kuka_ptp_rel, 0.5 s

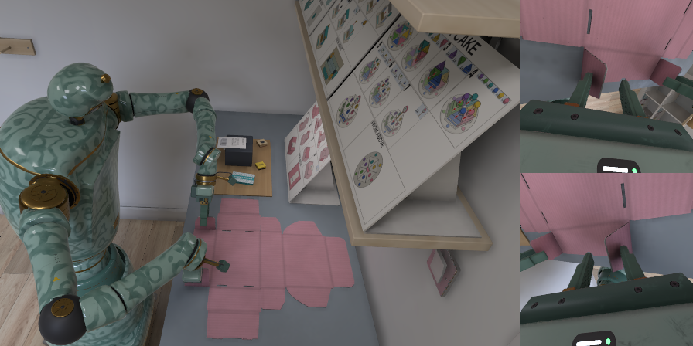R joints 92 67 -86 116 124 -77 66, 461 -223 65, 1 46 -89, 0 -89 -46, 45. L joints 103 24 -98 107 109 -64 98, 462 -35 66, -1 -47 -88, 0 -88 47, 45. Torso joints 222. Base. Camera 584 -935 993, 4 78 -62, 100 0 6

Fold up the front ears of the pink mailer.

R: PTP_REL {A1 -1.51, A2 -5.55, A3 -1.51, A4 1.97, A5 -8.99, A6 3.38, A7 7.57}
R: GRIP(44.4)
L: PTP_REL {A1 -1.04, A2 -7.56, A3 -1.89, A4 -4.46, A5 -5.05, A6 0.93, A7 4.61}
L: GRIP(44.7)
